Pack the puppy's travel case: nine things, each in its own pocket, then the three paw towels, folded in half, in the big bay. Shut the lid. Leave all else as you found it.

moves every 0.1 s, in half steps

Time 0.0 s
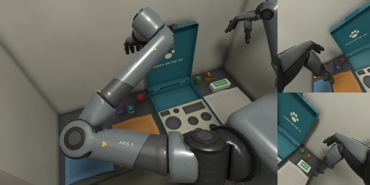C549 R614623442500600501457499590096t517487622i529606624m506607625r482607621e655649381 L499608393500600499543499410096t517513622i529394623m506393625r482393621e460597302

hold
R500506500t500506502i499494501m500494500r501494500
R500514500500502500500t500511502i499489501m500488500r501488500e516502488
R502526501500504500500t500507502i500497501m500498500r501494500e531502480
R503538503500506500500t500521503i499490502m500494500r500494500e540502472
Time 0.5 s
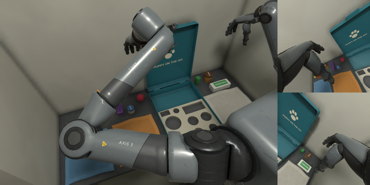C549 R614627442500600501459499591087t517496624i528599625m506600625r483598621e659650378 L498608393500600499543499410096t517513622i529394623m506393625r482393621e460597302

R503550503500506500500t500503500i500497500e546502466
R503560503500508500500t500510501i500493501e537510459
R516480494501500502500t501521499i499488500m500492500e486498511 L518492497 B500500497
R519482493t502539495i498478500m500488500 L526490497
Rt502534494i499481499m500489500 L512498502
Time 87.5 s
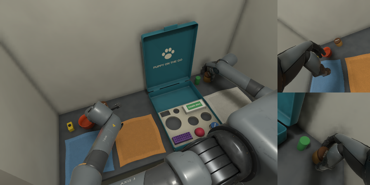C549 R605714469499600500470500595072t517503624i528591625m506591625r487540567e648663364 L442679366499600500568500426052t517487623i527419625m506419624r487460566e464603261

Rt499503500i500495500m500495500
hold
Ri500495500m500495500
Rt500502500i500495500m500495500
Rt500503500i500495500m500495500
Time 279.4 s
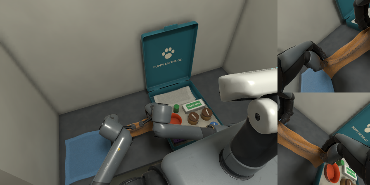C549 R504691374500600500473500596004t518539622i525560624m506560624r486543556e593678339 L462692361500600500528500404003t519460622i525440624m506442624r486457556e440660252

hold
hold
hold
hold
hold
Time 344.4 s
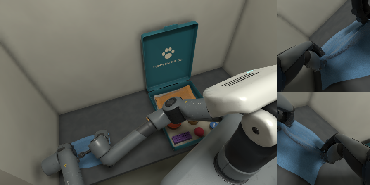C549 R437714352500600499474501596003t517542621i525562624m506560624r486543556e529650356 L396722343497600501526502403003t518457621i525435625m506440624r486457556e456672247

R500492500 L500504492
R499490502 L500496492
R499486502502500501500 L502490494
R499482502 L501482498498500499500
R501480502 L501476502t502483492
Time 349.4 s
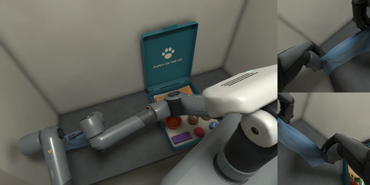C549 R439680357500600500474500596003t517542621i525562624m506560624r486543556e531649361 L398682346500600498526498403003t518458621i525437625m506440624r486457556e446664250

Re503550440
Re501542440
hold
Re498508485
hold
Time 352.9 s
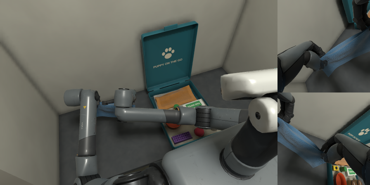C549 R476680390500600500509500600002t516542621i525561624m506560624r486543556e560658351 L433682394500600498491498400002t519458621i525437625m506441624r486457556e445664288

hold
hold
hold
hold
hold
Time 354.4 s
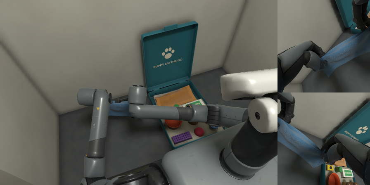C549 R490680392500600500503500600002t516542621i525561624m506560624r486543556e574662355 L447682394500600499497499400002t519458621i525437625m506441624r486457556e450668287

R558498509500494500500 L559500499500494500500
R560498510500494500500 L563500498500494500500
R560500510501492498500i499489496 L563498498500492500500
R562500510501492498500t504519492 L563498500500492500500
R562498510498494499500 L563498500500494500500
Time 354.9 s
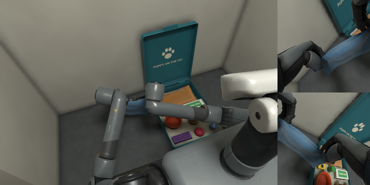C549 R506679395500600501496499600002t516541621i525560624m506560624r486543556e589667354 L464681393500600499504499400002t519458621i525437625m506441624r486457556e455671288

R562498510498494499500 L563498500500494500500
R562498510500492500500 L563498500500494500500
R560498510500492500500e562500494 L563500500501492498500
R562498510500494500500e562498494 L563500498501492498500
R562498510500494500500e560498489 L563498498500494500500
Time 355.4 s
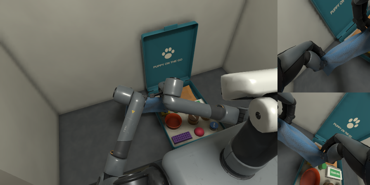C549 R523679398500600500490500599002t517541622i525560624m506560624r486543556e606668352 L481681393500600499511499401002t518458621i525437625m506441624r486457556e462674291

R562498510500494500500 L563498500500494500500
R560498510500492500500 L563498500500494500500
R562500510499492498500 L563498500500494500500
R562498510501494498500 L563498500500492500500
R562498510500494500500 L563500498498492499500
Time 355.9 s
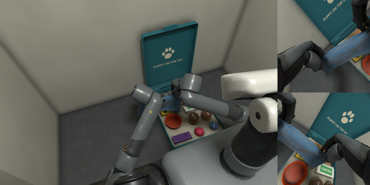C549 R540678401500600500483500599002t517541622i525561624m506560624r486543556e622667347 L499680393500600500517500401002t518458621i525438625m506441624r486457556e470676296

R562500510500494500500 L563500498498494499500
R562498510500494500500 L563498500500494500500e509492526
R560498510500492500500 L563498500500492500500e500486529
R557498511500492500500 L558498501500492500500e503486530
R555498510500494500500 L556496500501494498500e503486530
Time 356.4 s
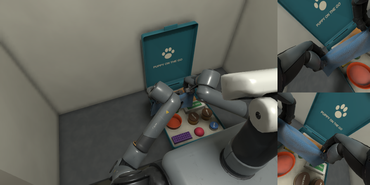C549 R557678404500600500476500597002t517541622i525561624m506560624r486543556e637663339 L516680392500600499524499403002t518458621i525438625m506441624r486457556e474674304

R552498509500496500500 L552498499501496498500e499484531
R544498507500496500500 L546498499500496500500e497482530
R538500505500496500500 L540498499500496500500e497480530
R534500506500496500500 L535498500501496498500e496480528
R528500504500496500500 L527498500500496500500e498484522
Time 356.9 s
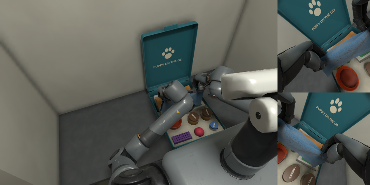C549 R569678406500600500472500596002t517541622i525561624m506560624r486543556e645660332 L528680392500600500528500404002t518458621i525438625m506441624r486457556e473669312

R524498503 L523498501e501488519
R518498503500498500500 L519498499501498498500e500490515
R511498503 L513500500e497490511
L504500499
hold
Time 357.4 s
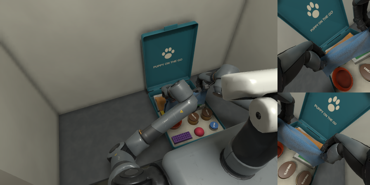C549 R573677406500600500470500595002t518541622i525561624m506560624r486543556e648659329 L532680392501600500530500405002t518458621i525438625m506441624r486457556e473666316

L500500500
R501500498
hold
R500500500
hold
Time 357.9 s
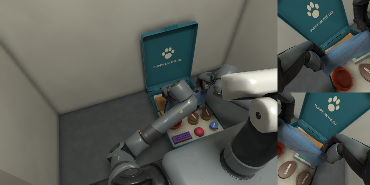C549 R573677406500600500470500595002t518541622i525561624m506560624r486543556e648659329 L532680392501600500530500404002t518458621i525438625m506441624r486457556e473666315

hold
hold
hold
hold
hold
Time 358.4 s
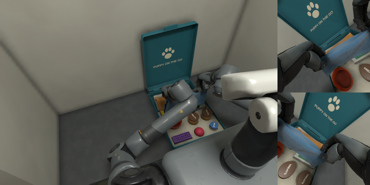C549 R573677406500600500470500595002t518541622i525561624m506560624r486543556e648659329 L532680392501600500530500404002t518458621i525438625m506441624r486457556e473666316

hold
hold
R500504500 L500504500
R502510501 L502510499
R502516501 L502516499
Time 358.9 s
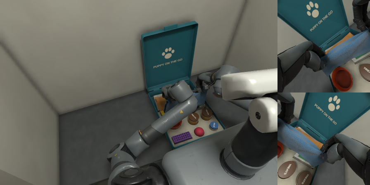C549 R573678406500600500470500595002t518541622i525561624m506560624r486543556e648659329 L532681392501600500530500405002t518458621i525438625m506441624r486457556e473666315

R502520501 L502520499499500502500
R504526501 L503524497
R504530501 L505528497
R504532501 L504534499
R503534505500498500500 L504536501
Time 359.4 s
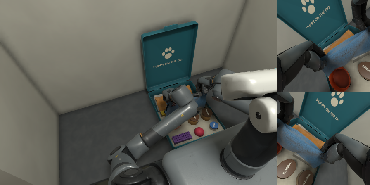C549 R574685407500600500470500595002t518541622i525561624m506560624r486543556e648660326 L533687392500600500530500404002t518458621i525438625m506441624r486457556e473668313

R500530513 L503532505500498500500
R497526518498500499500 L500528513
R495522524 L497524518
R491520529498500499500 L493520525498500499500
R489518530498500499500 L491516529496500499500e500488515
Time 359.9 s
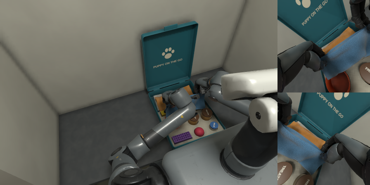C549 R573693412501600498470502595002t518541622i525561624m506559624r486543556e645662329 L533695396500600499530499405002t518458621i525438625m506441624r486457556e474668313

R490514533498500499500 L490514533496500499500
R490514534496500499500 L490514534497500497500
R490516534496500499500 L490514534497500497500
R490516533496500499500 L490516533496500499500
R490516533496500499500 L488518532496500499500
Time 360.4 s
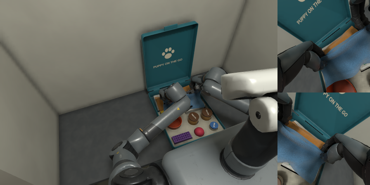C549 R570697421502600495470506595002t518541622i525561624m506559624r486543556e639662337 L530700405501600495530495405002t518458621i525438625m506441624r486457556e475665317

R491518531496500499500 L489516530496500499500
R492516527496500499500 L492514527496500499500
R493512523496500499500 L494512521496500499500
R494510519 L494510519497500497500
R494508513498500499500 L494508513
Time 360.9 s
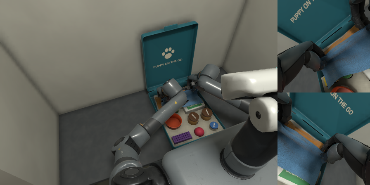C549 R568701428503600491470510595002t518541622i525561624m506559624r486543556e634663343 L528704412503600490530490405003t518458621i525438625m506441623r486457556e478662321

R495504509 L497504510
R499502504 L498502506
hold
hold
hold
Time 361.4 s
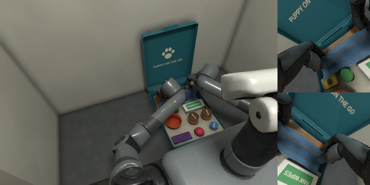C549 R567702429503599490470510595002t518541622i525561624m506559624r486543556e633663344 L528704413503600490530490405003t518458621i525438625m506441623r486457556e478662322

hold
hold
L498500499
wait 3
R499500502498500499500 L500500500498500499500
R498502506 L499502504
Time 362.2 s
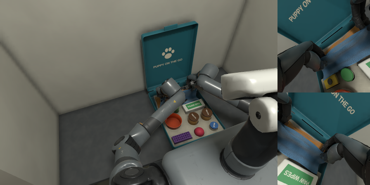C549 R567702430503599490470511595002t517541622i525561624m506559624r486543556e633663344 L527704413503599490530489405003t518458621i525438625m506441623r486457556e478662322

R497502510498500499500 L498502508498500499500
R497504510 L497502510t502482492
R497504510497500497500 L497502510496500499500
R497502510 L497502510
R497502511496500499500 L497502510498500499500
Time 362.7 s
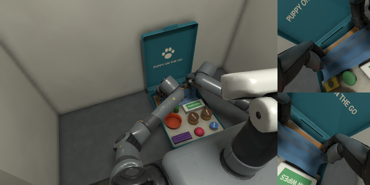C549 R567703432505599488470513595002t517541622i525561624m506559624r486543556e631662347 L527705415504599488530487405003t517459621i525438625m506441623r486457556e479661323

R497504511 L497502510498500499500
R497502511498500499500 L497502511496500499500
R497504510498500499500 L497502511
R497504510496500499500 L497504510498500499500
R497504511e494492515 L497504510496500499500
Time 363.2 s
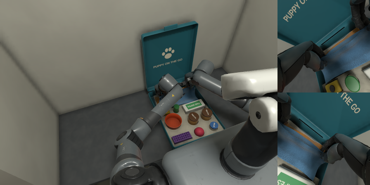C549 R566704435505599484470516594002t517541622i525561624m506559624r486543556e628661350 L526706418504599485530485406003t517459621i525438625m506441623r486457556e481659325

R497504511498500499500 L497504511
R497504510496500499500 L497504511498500499500
R496506507496500499500 L497504510496500499500
R496508507496500499500 L498504508496500499500
R498508508m500488495 L498506508496500499500
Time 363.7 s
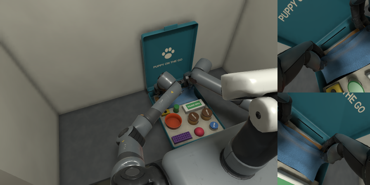C549 R565705437506598481471520593002t517541622i525560624m506559624r486543556e626660353 L525707421505598482530481406003t517459621i525438625m506441623r486457556e483657328

R500508506496500499500 L498508508
R499510504t502520491 L498508506497500497500
R499510504496500499500 L499510504497500497500
R499510502m500488494 L499510504496500499500
R499510502498500499500 L499510504496500499500
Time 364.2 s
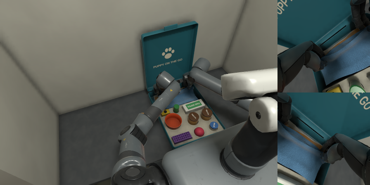C549 R565708439507597478471523593002t517540622i525560624m506558624r486543556e623660355 L524709422507597479529478407003t517459621i525438625m506441623r486457556e485655329

R499512502496500499500 L499510504496500499500
R499512502 L499510502496500499500
R499510502496500499500 L499510502
R499508502i499489496 L499508502498500499500
R500506500 L499506502
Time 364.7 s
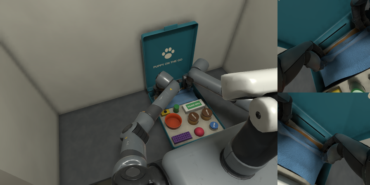C549 R564711439508597475471526592002t517540622i525560624m506558624r486543556e622660356 L524712423507597475529474408003t517459621i525438625m506441623r486457556e487654330

R500502500
hold
hold
hold
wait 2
R500498500502500501500
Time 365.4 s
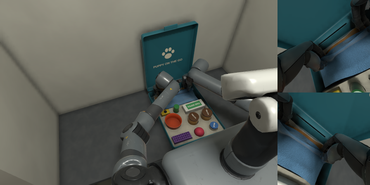C549 R564711439508597475471526592002t517540622i525560624m506558624r486543556e621660356 L524712424507597475529474408003t517459621i525438625m506441623r486457556e487654331

R499496502504500501500
R499496502506500502500
R498496501506500502500 L501500498502500501500
R497496503506500502500
R499494504506500502500 L500500500502500501500
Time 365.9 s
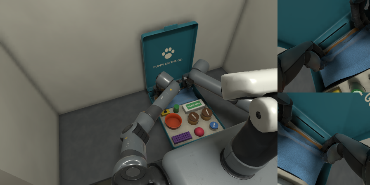C549 R564710440506598480471521593002t517540622i525560624m506558624r486543556e622661355 L524712423507597476529475408003t517459621i525438625m506441623r486457556e487654330

R499496502506500502500
R499496502506500502500
R497496503506500502500 L500500500502500501500
R497496503506500502500
R498496501504500501500
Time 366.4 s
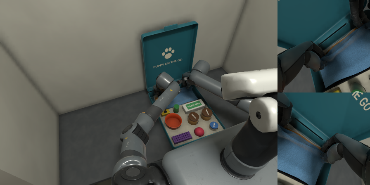C549 R563709441505599485471516594002t517541622i525560624m506558624r486543556e624661353 L524712424507597477529476407003t517459621i525438625m506441623r486457556e486655330

R500498500504500501500 L500500500
hold
R500500500
hold
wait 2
Lt502482492
